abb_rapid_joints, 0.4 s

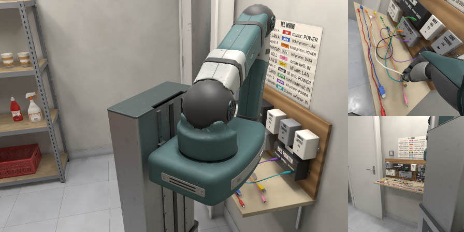R joints -93 59 129 -46 11, 15 413 1001, -11 2 -99, 9 100 1, 0, tips 13 43 125, 17 52 126, 7 45 65. Torso joints 936. Base. Camera 341 -522 1664, -53 74 -41, 82 57 -3
MoveAbsJ [-93.3,59.2,129.2,-46.2,10.8], vmax, fine, tool0;
g_MoveTo 0.0;
Set_thumb [13.4,42.8,125.5];
Set_index [17.4,51.7,125.8];
Set_middle [6.5,44.6,64.8];
Set_torso [936.2];
Set_base [0.0,0.0,0.0];

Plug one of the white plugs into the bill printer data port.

MoveAbsJ [-94.1,58.5,125.5,-42.2,-5.1], vmax, fine, tool0;
Set_thumb [15.7,52.9,122.6];
Set_index [18.5,41.8,122.8];
Set_middle [6.5,44.7,64.8];
